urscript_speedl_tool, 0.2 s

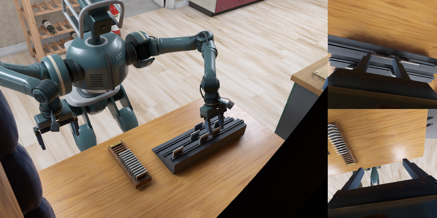R -336 767 703, 0 100 0, -82 0 -58, 110. L 256 900 902, 20 94 -28, -81 0 -58, 59. Base. Camera 1772, 2 66 75, 100 -3 0

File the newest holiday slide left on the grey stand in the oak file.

speedl(in_tool([0.000, 0.000, 0.000, 0.00, 0.00, 0.00]), a=5) # right
rq_move(0) # right
speedl(in_tool([-0.001, -0.001, 0.001, 0.00, 0.00, 0.00]), a=5) # left
rq_move(151) # left
set_base([0.000, 0.000, 0.00])
